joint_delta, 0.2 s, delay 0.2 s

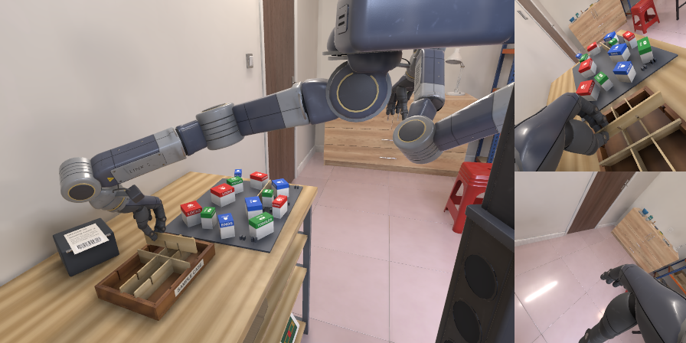R joints -54 64 46 97 -49 -97 -16, 533 -64 1058, 0 0 -100, 100 0 0, 96, tips 15 -12 123, 21 106 124, 4 106 125, -13 107 122, -28 104 102. L joints 72 75 91 41 -55 -110 -133, 156 666 860, 4 -9 -100, -93 37 -7, 0, tips 15 -39 124, 24 -53 125, 6 -53 125, -10 -42 56, -22 -41 51. Torso joints 580. Base. Camera -450 377 1259, 93 4 -37, 2 -100 -5

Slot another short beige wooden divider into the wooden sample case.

L503490501491505511500500t501490496i499505498m500505498r500501501l500500500 B500500500
